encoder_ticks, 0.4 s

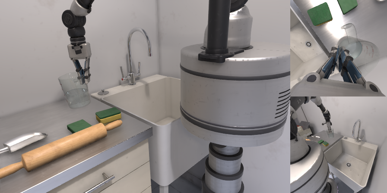R joints -27 60 73 0 48 70, 554 270 473, 0 0 -100, 67 74 -1, 8. Torso joints 242. Camera -325 659 722, 71 -60 -36, -66 -75 -6
1738,2727,2873,2046,2595,2840,8,242

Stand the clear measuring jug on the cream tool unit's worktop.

1739,2734,2880,2050,2573,2836,0,242
